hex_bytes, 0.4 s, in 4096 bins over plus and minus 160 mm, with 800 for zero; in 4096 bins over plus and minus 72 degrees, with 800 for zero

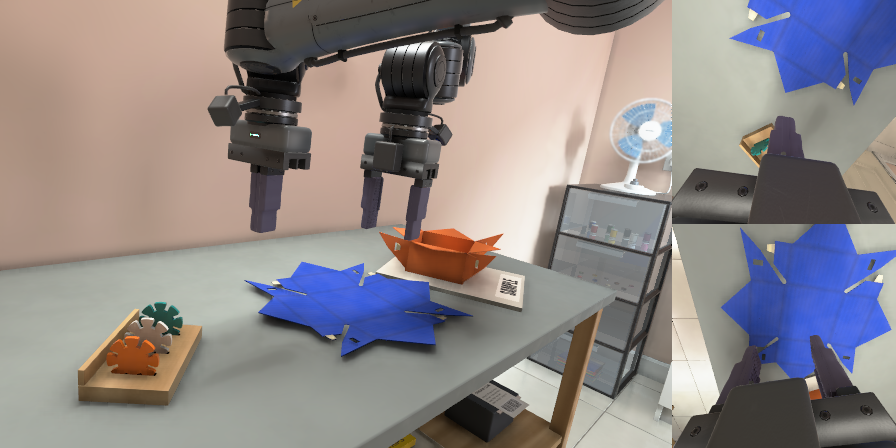R 91 129 590, 0 100 0, -81 0 59, 59. L -79 130 533, 0 100 0, 81 0 -59, 0. Base. Camera 270, 2 23 97, 99 -11 0

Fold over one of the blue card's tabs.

8008008008008008005F4800800800800800800FFF88E79C6B9
